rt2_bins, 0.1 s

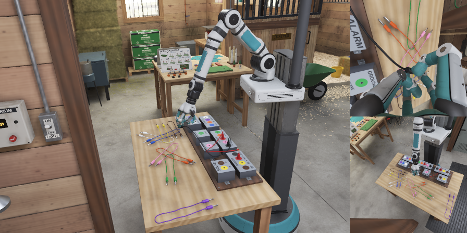R 575 174 176, 37 18 -91, 68 -72 13, 26, tips 0 28 100, 26 -9 109, 9 11 146, -17 12 148, -26 -9 108. Base. Camera 621 1569 891, 0 -91 -42, -100 3 -5

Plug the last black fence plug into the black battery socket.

0 116 134 133 140 134 124 238 128 128 128 128 128 128 128 128 128 128 128 128 128 128 128 128 128 128
